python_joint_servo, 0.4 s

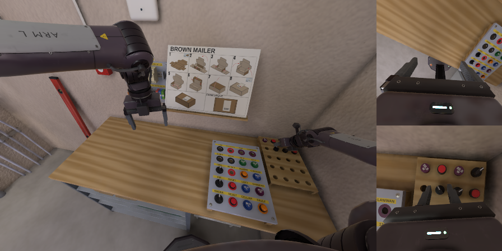R joints 83 75 -123 59 -23 14 -79, 515 -670 97, 49 -10 -87, -21 -98 0, 40. L joints 132 14 -120 86 -75 41 157, 513 65 400, 0 0 -100, 0 -100 0, 110. Torso joints 868. Base. Camera 138 -19 734, 71 -13 -69, -18 -98 0
right.servo_j([1.456, 1.317, -2.154, 1.032, -0.393, 0.247, -1.384])
right.gripper.move(0.040)
left.servo_j([2.302, 0.237, -2.093, 1.505, -1.311, 0.723, 2.744])
left.gripper.move(0.110)
torso.move(0.868)
base.move(0.000, 0.000, 0.000)

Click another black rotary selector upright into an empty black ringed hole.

right.servo_j([1.445, 1.312, -2.154, 1.026, -0.383, 0.249, -1.379])
left.servo_j([2.301, 0.236, -2.093, 1.504, -1.311, 0.724, 2.744])
